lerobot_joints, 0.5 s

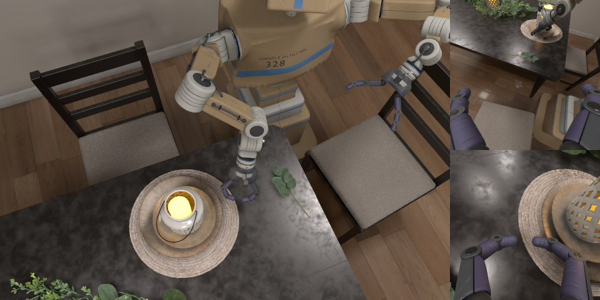R joints 132 30 -133 109 -70 -14 -82, 519 -367 62, 50 -35 -80, -46 -88 10, 23, tips 0 -20 130, 0 19 131. L joints 119 52 -81 112 -53 26 -162, 430 116 237, 23 -75 -61, -92 -37 11, 126, tips 0 97 130, 0 -96 132. Torso joints 310. Camera 845 -533 1294, -38 14 -91, 35 94 0
{"right_j1.pos": 132.0, "right_j2.pos": 30.2, "right_j3.pos": -132.8, "right_j4.pos": 108.7, "right_j5.pos": -69.8, "right_j6.pos": -13.9, "right_j7.pos": -82.1, "right_grip.pos": 18, "right_thumb_x.pos": 0.0, "right_thumb_y.pos": -20.3, "right_thumb_z.pos": 130.5, "right_index_x.pos": 0.0, "right_index_y.pos": 18.9, "right_index_z.pos": 130.5, "left_j1.pos": 118.6, "left_j2.pos": 51.8, "left_j3.pos": -80.7, "left_j4.pos": 112.0, "left_j5.pos": -53.1, "left_j6.pos": 25.8, "left_j7.pos": -162.2, "left_grip.pos": 100, "left_thumb_x.pos": 0.0, "left_thumb_y.pos": 96.7, "left_thumb_z.pos": 130.4, "left_index_x.pos": 0.0, "left_index_y.pos": -96.5, "left_index_z.pos": 132.4, "t1.pos": 309.9}

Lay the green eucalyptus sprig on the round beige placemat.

{"right_j1.pos": 123.0, "right_j2.pos": 31.6, "right_j3.pos": -131.3, "right_j4.pos": 106.0, "right_j5.pos": -68.5, "right_j6.pos": -21.3, "right_j7.pos": -83.4, "right_grip.pos": 18, "right_thumb_x.pos": 0.0, "right_thumb_y.pos": -20.2, "right_thumb_z.pos": 130.5, "right_index_x.pos": 0.0, "right_index_y.pos": 19.1, "right_index_z.pos": 130.7, "left_j1.pos": 118.6, "left_j2.pos": 51.8, "left_j3.pos": -80.7, "left_j4.pos": 112.0, "left_j5.pos": -53.1, "left_j6.pos": 25.8, "left_j7.pos": -162.2, "left_grip.pos": 100, "left_thumb_x.pos": 0.0, "left_thumb_y.pos": 96.6, "left_thumb_z.pos": 130.4, "left_index_x.pos": 0.0, "left_index_y.pos": -96.8, "left_index_z.pos": 132.2, "t1.pos": 309.8}
